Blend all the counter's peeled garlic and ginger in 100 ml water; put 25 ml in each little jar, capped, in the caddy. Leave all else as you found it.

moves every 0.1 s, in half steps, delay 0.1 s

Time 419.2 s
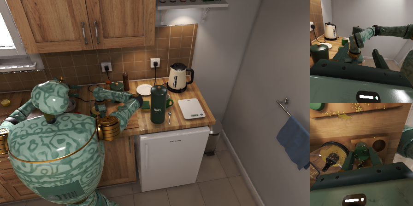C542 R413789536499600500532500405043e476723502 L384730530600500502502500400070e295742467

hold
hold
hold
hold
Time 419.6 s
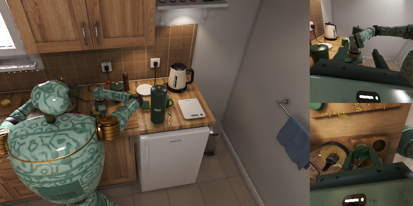C542 R413789536499600500532500405043e476723502 L383730530600500502502500400070e295742467

hold
hold
hold
hold
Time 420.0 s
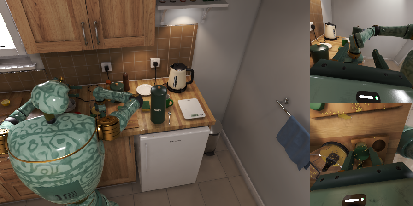C542 R413789536499600500532500405043e476723502 L383730530600500502502500400070e295742467

R499500499500500500515
hold
hold
hold
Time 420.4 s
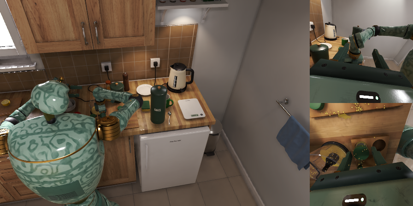C542 R412789536499600500532500405058e476723502 L383730530600500502502500400070e295742467

hold
hold
R507478504500508500500
R514440514500524500500
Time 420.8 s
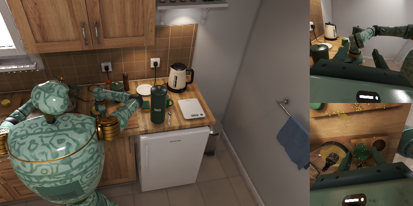C542 R413788536499600500530500405058e476722502 L383730530600500502502500400070e295742467

R531426534500546500500
R550444557499568499500
R565470576499582499500
R571488582499584499500
